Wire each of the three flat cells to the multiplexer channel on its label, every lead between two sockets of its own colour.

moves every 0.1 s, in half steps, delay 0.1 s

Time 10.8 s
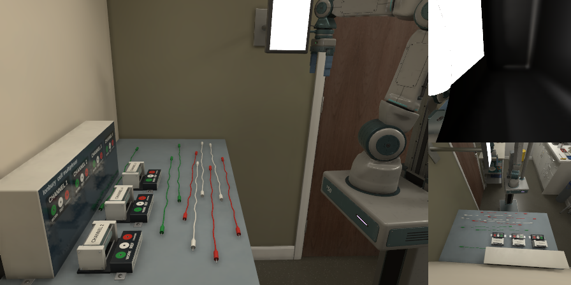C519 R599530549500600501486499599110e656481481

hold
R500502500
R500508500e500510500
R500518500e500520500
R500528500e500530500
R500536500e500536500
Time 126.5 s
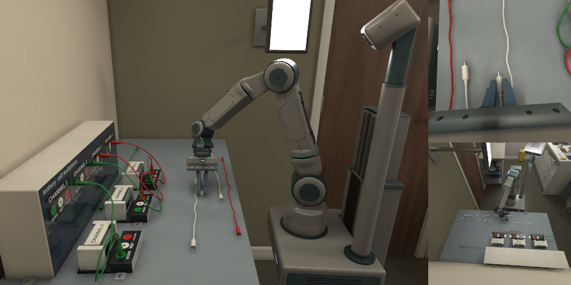C519 R489633492502588453400500495011e552526491

hold
R500498500
hold
R500494500
R496484498
R492470498
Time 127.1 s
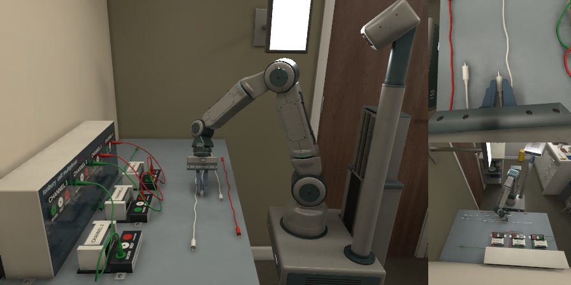C519 R489632492502588453400500495011e552526491

R488454496
R486448496
R490466498
hold
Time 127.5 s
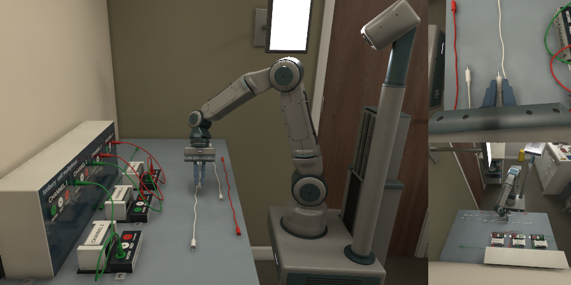C519 R486622491502588453400500495011e555525490

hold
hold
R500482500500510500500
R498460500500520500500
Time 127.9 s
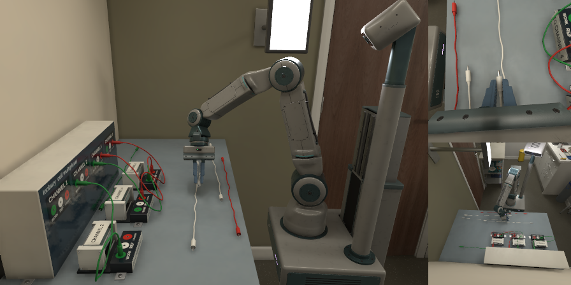C519 R486622491502588453400500496011e555525490

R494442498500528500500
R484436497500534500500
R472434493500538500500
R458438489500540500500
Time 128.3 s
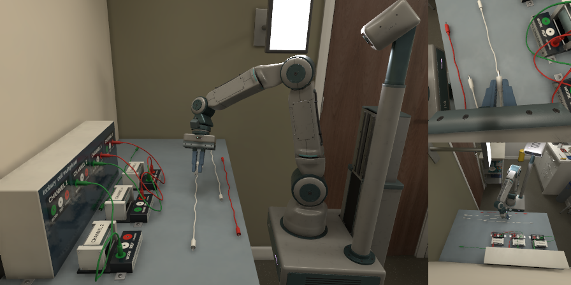C519 R484609491491588454402500518011e564523488

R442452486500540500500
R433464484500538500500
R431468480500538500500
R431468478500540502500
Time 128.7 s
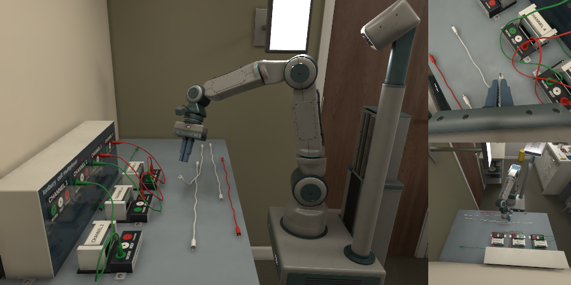C519 R471599488479589459411500546000e565522487

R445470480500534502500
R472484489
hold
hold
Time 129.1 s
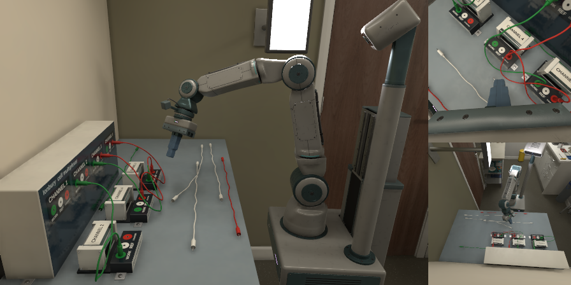C519 R462595484471589464421500562000e563523486

hold
R504502504502494498500
R510508508504486496510
R519536517506476496508
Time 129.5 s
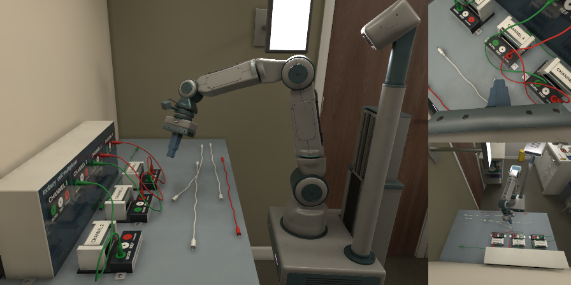C519 R463595485473589464419500559000e563523486

R527566521508472496506
R521586515508470496500
R512590506508468496504
R506580498508472496500
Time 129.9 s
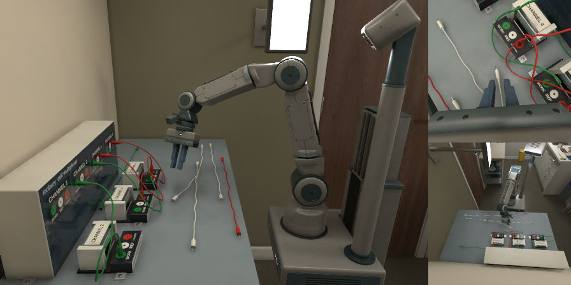C519 R467609488483592464409500541020e558524487

R502560494508480498500
R502532494504490498500
hold
R500498502500500500500
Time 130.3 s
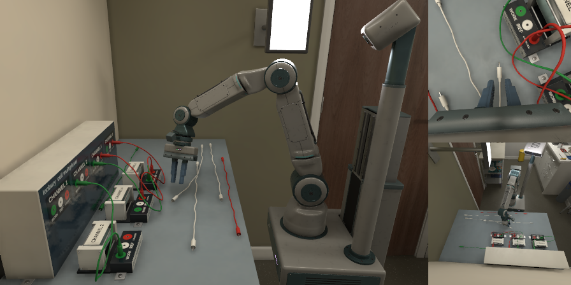C519 R467620487490593465404500529020e551526488

R500498500
R500502498
R498518490500502500500
R495536482500506500500
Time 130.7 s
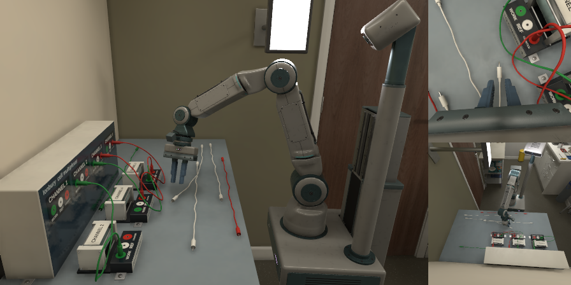C519 R467621487489593466404500529020e551526488

R493546478500506500500
R495544480500504500500
R496536486
R498526492500502500496
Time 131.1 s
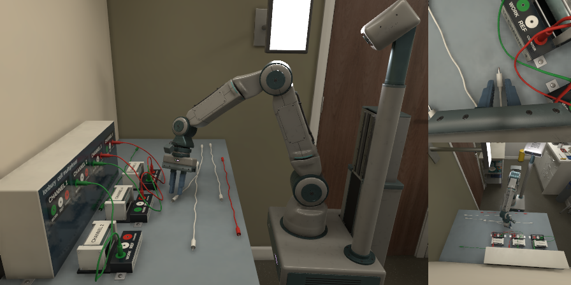C519 R466630483489593466405500533020e547527488

R498514496
R500506498
R500504498
hold
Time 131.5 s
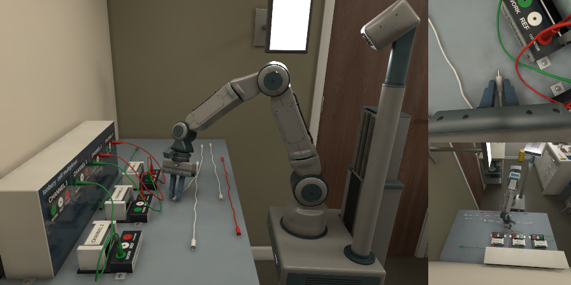C519 R466633482488593466406500533016e545528488

R500500500
R500500502500500500484
hold
R500500500
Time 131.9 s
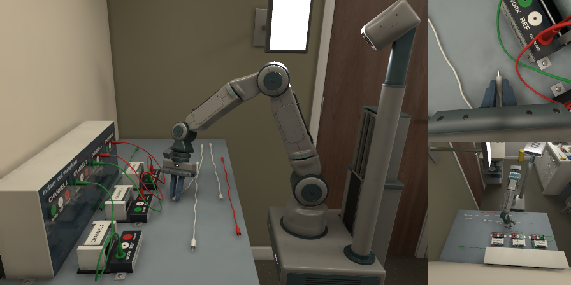C519 R466633482488593466406500533011e545528488

hold
hold
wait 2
R500498500
R500494500
